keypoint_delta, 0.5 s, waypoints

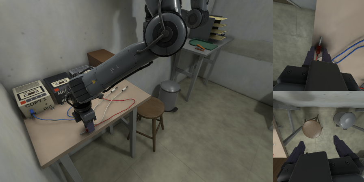R 103 314 1100, 0 100 0, 57 0 82, 94. L -205 511 387, 0 100 0, -68 0 74, 28. Base. Camera 533, 2 61 79, 100 -3 0

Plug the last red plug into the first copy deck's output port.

R500500500 L500511500517500481482500519 B500500500
